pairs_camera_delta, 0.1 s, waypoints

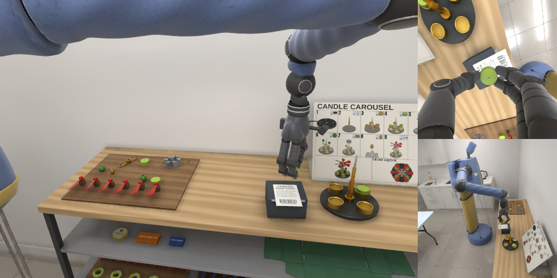R 259 88 920, 5 91 42, -59 37 -72, 27, tips 0 -24 176, 15 25 178, -15 25 178. Base. Camera 638, -5 -91 -41

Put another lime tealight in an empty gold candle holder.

position x=+47 y=-5 z=-32 rotation rx=-0.4 ry=-2.6 rz=-1.3 grip=-14 thumb thumb_x=+0 thumb_y=+10 thumb_z=-3 index index_x=+0 index_y=-8 index_z=-2 middle middle_x=+0 middle_y=-8 middle_z=-2 | base forward=+0 left=+0 turn_left=+0.0
